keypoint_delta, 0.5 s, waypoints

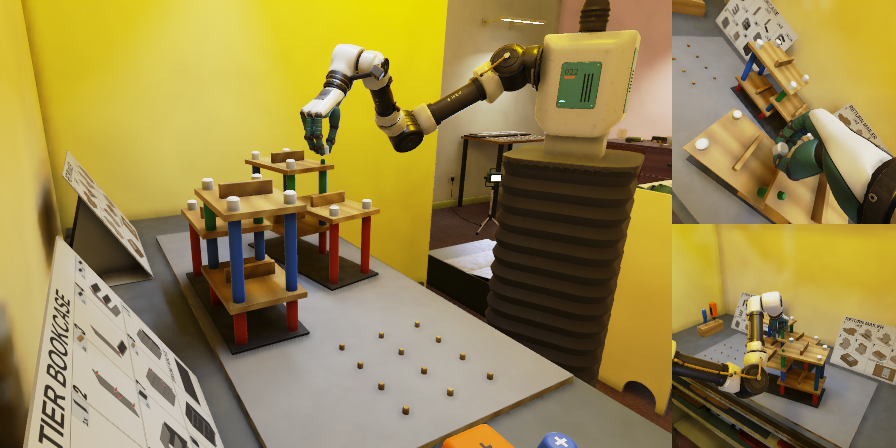R -26 142 1063, 1 100 1, -66 1 -75, 11, tips 16 34 124, 24 62 126, 5 58 125, -10 43 56, -22 42 51. Base. Camera 450, 0 30 96, 100 -1 0

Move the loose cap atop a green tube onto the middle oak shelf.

R512531478497500484502499511t500518493i497486495m500493497r500500500l500500500 B500500500
